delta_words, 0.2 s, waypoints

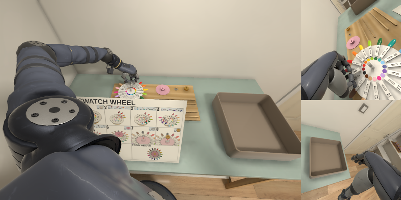R 422 227 114, 0 100 0, 68 0 74, 96, tips 15 -12 123, 21 106 124, 4 106 125, -13 107 122, -28 104 102. L -114 577 602, 4 100 0, -99 4 -14, 0, tips 18 -35 107, 19 -55 108, 6 -43 70, -10 -41 62, -21 -39 57. Base. Head 43 51. Camera 645, 0 78 62, 100 0 0

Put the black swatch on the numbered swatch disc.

R right 0 L left 7 down 5 away 3 tipaway 0 open 1t500498499i500501499m500500501r500499500l500500501 B500500500 E500500
